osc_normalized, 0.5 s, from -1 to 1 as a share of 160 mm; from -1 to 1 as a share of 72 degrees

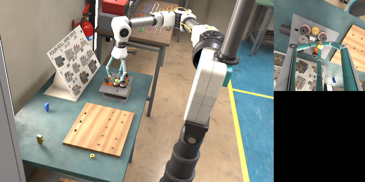R 455 -310 118, 0 0 -100, 5 100 0, 23, tips 0 -18 199, 16 9 199, -16 9 200. Camera 86 879 918, 17 -80 -57, -95 -29 12

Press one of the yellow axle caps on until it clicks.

[0.003, -0.002, 0.044, 0.000, 0.000, 0.000, 0.76, 0.000, 0.010, -0.004, -0.008, -0.009, 0.001, 0.016, -0.009, 0.000]
